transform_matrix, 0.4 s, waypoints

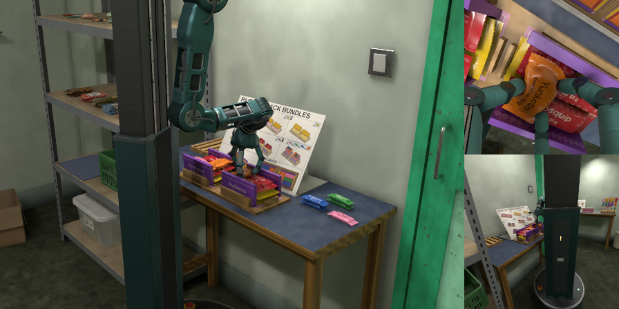R 145 186 90, 0 0 -100, 87 -49 0, 49, tips 0 -33 152, 29 17 153, -28 16 152. Base. Camera 614 -1328 730, -30 89 -34, 95 32 1
matrix: 0.494 0.870 0.001 0.145 0.870 -0.494 -0.001 0.186 0.000 0.001 -1.000 0.090; gripper: 0.049; thumb: 0.000 -0.033 0.152; index: 0.029 0.017 0.153; middle: -0.028 0.016 0.152
base: 0.000 0.000 0.000

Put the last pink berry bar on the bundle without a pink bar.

gripper: 0.069; thumb: 0.000 -0.042 0.152; index: 0.037 0.021 0.153; middle: -0.037 0.021 0.152
